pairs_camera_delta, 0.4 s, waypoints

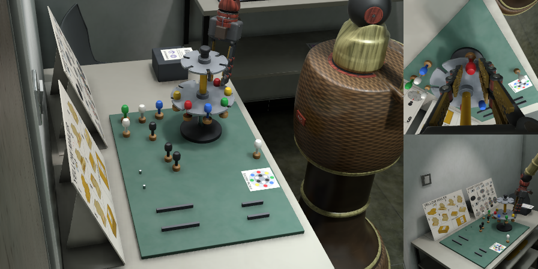R 50 -180 1881, -14 91 38, 92 27 -30, 34. Base. Camera 1146, 4 -80 -60

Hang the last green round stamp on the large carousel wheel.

position x=+12 y=-34 z=+39 rotation rx=+0.0 ry=-0.5 rz=-0.3 | base forward=+0 left=+0 turn_left=+0.0
